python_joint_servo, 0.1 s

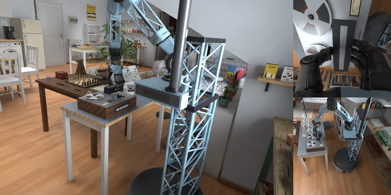R joints -38 40 -45 125 51 35 128, 584 8 202, 1 0 -100, -99 -13 -1, 48, tips 0 -36 175, 30 35 178, 0 35 178, -30 35 178. Torso joints 592. Base. Camera -507 1002 630, 57 -75 -33, -78 -63 8
arm.servo_j([-0.659, 0.692, -0.780, 2.180, 0.891, 0.618, 2.239])
arm.gripper.move(0.048)
arm.move_thumb(0.000, -0.036, 0.175)
arm.move_index(0.030, 0.035, 0.178)
arm.move_middle(0.000, 0.035, 0.178)
arm.move_ring(-0.030, 0.035, 0.178)
torso.move(0.592)
base.move(0.000, 0.000, 0.000)

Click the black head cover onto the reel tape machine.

arm.servo_j([-0.635, 0.693, -0.740, 2.230, 0.931, 0.567, 2.189])
arm.gripper.move(0.033)
arm.move_thumb(0.000, -0.007, 0.166)
arm.move_index(0.030, 0.018, 0.174)
arm.move_middle(0.000, 0.019, 0.174)
arm.move_ring(-0.030, 0.019, 0.174)
